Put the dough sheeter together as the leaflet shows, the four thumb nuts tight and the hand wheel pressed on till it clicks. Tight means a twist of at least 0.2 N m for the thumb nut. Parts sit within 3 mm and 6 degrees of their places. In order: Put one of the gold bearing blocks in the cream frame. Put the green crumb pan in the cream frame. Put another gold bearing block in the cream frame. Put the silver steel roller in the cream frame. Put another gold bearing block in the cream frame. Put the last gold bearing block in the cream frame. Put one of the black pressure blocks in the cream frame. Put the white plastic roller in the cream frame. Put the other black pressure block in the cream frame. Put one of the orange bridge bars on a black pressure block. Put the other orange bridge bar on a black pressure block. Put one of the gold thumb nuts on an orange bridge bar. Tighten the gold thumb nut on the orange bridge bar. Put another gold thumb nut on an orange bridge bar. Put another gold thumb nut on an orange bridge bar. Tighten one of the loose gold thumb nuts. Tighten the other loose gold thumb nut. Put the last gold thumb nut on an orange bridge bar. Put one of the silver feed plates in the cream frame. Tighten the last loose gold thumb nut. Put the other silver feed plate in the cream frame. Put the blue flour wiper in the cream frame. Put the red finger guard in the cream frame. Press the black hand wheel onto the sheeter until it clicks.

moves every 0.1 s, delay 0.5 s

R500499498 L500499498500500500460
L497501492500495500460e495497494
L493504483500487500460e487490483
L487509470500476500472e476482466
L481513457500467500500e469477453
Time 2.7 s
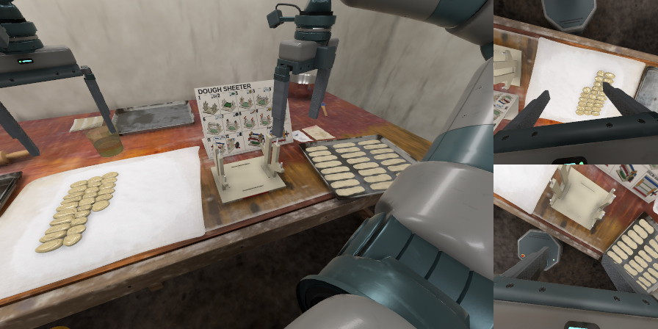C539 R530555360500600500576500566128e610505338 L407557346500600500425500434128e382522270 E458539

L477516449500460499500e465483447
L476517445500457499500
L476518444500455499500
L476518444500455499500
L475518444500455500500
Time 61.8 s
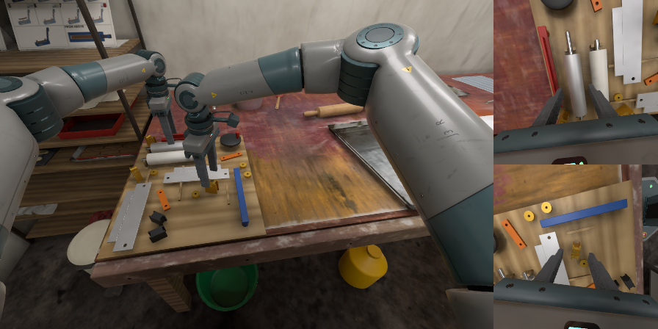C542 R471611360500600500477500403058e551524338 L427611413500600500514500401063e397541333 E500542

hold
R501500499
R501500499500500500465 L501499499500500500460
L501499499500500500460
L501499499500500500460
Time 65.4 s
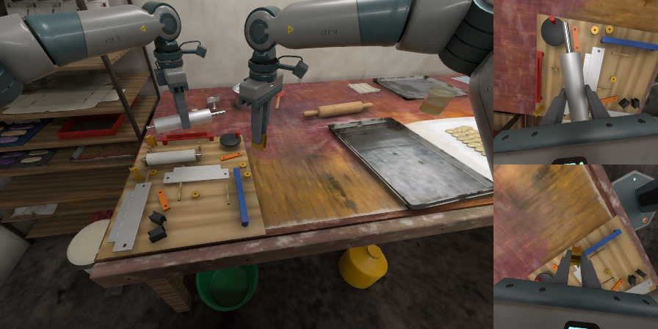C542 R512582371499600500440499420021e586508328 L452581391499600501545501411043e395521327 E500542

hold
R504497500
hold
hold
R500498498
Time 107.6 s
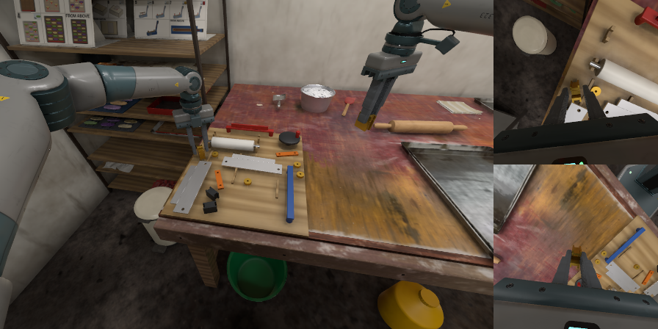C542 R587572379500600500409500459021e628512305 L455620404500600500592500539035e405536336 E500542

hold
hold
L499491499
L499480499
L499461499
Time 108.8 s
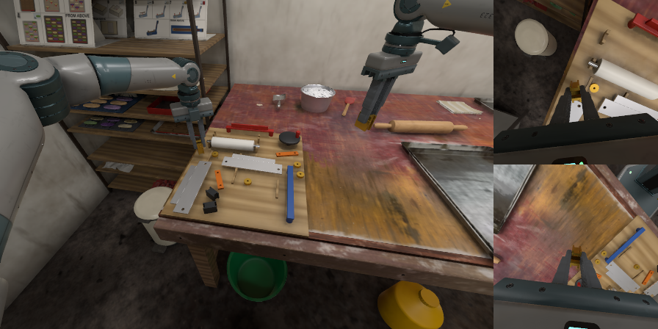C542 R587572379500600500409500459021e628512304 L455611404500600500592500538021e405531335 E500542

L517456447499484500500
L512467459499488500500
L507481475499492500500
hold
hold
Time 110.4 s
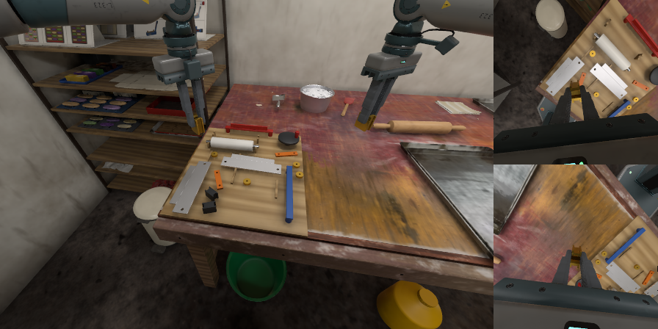C542 R587572380500600500409500459021e629512305 L465572376500600500576500565021e399504322 E500542

B500456493
B500452493
B500448492
B500444491
B500440491
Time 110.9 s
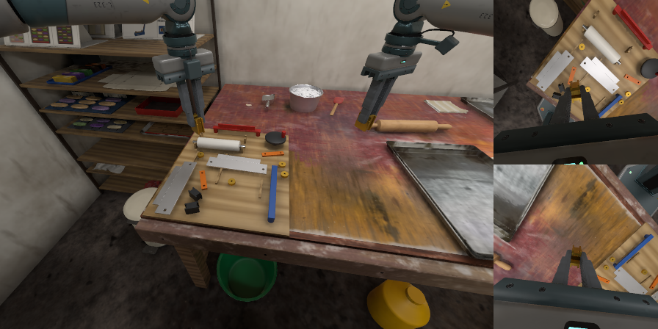C542 R587572380500600500409500459021e629512305 L464572376500600500576500565021e399504321 E500542

B499437490
B499434490
B500431489
B500428489
B499426489
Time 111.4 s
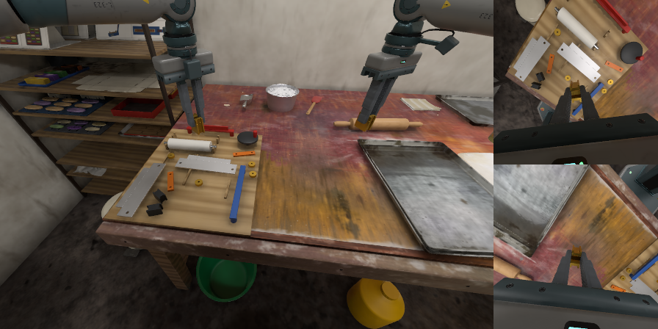C542 R587572380500600500409500459021e629512305 L464572376500600500576500565021e399504321 E500542

B499424489
B500423488
B500422488
B499422488
B499422488
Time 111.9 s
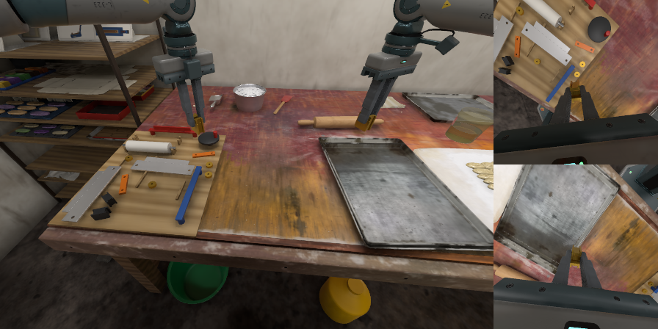C542 R587572380500600500409500459021e629512305 L464572376500600500576500565021e398504321 E500542

B500422488
B500422488
B499423488
B499425488
B500426489
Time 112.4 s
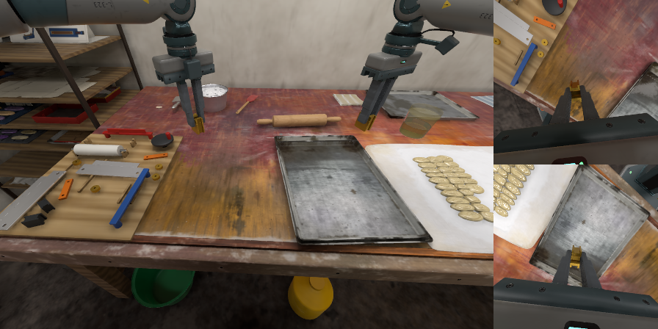C542 R587572379500600500409500459021e628512305 L464572376500600500576500565021e398504321 E500542

B500428489
B500431490
B500434490
B500437490
B499440491
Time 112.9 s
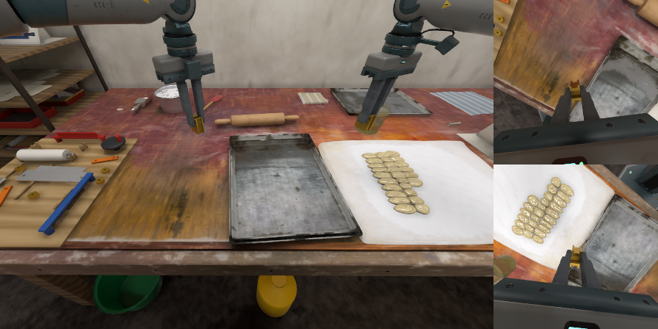C542 R587572379500600500409500459021e628512305 L464572376500600500576500565021e398504321 E500542

B499443491
B500447492
B500452492
B500457494
B500461494
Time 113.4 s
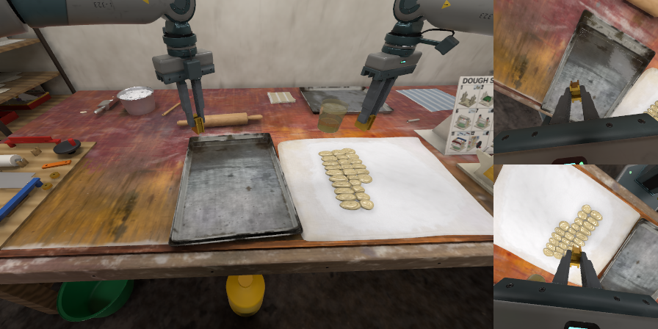C542 R587572380500600500409500459021e628512305 L464572376500600500576500565021e398504321 E500542

B500466495
B500471495
B500477497
B500482497
B500487498
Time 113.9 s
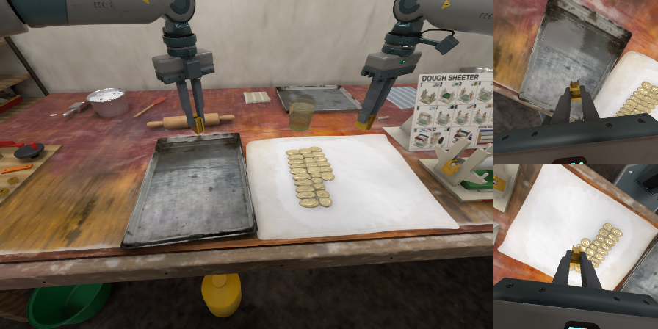C542 R587572380500600500409500459021e627512305 L464572376500600500576500565021e397504321 E500542

B500492499
B501496498
B506496490
B515491477
B524484463
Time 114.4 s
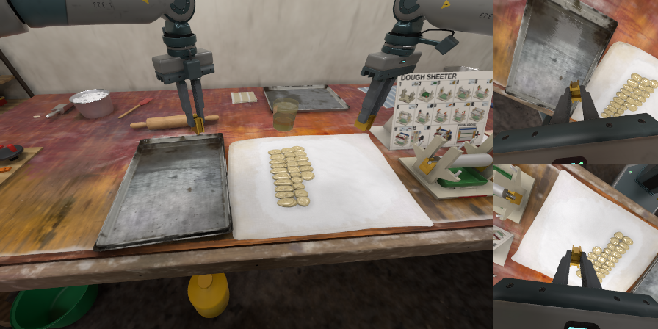C542 R587572380500600500409500459021e627512305 L464572376500600500576500565021e397504321 E500542

B532477451
B539472441
B544468432
B546465425
B548463422
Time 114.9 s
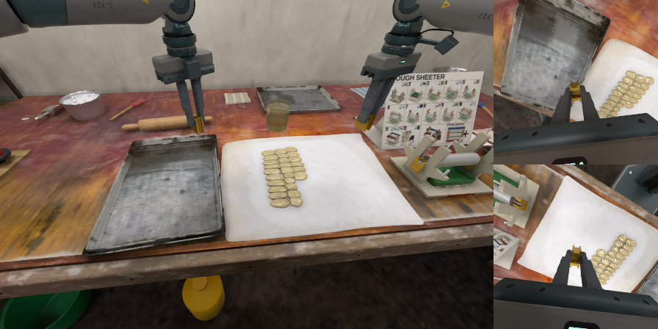C542 R587571380501600500409501459021e629512306 L465571376501600500576499565021e399504323 E500542

B549462421
B548463423
B545465427
B541469434
B536474443
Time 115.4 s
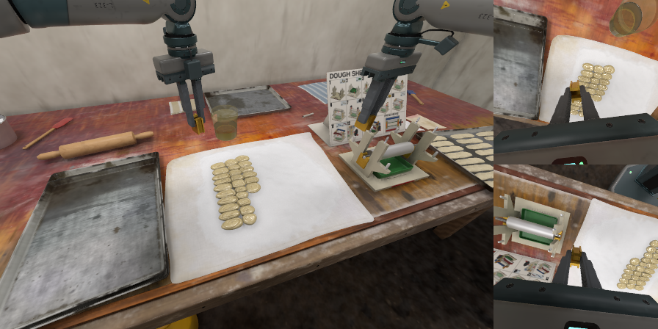C542 R587572380500600500409500460021e629512305 L464572376500600500576500565021e399504321 E500542

B529480454
B521486467
B512492481
hold
hold
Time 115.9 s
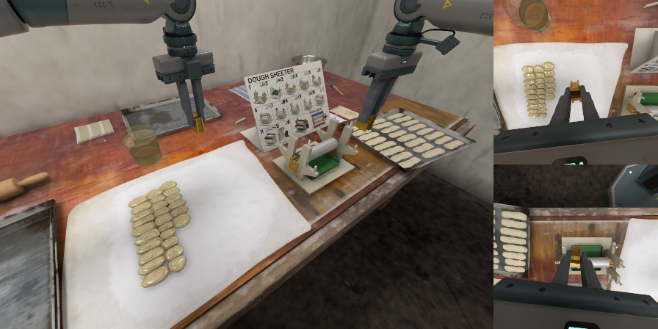C542 R587573379500600500409500459021e628512304 L464572375500600499576501565021e398503320 E500542

hold
hold
hold
hold
hold
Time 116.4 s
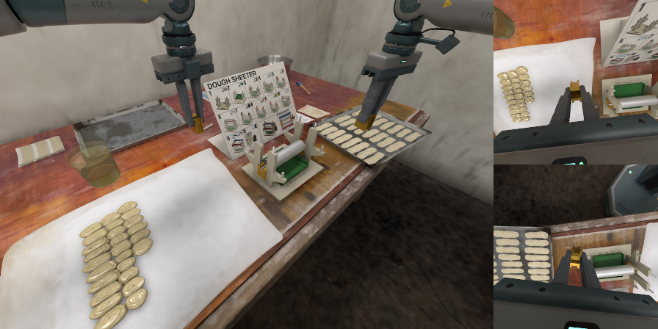C542 R586572379500600500409500459021e627512304 L464572375500600500576501565021e397503320 E500542

hold
R489497505500498500500
R479497513500496500500
R461496525500492500500
R448494534500489500500
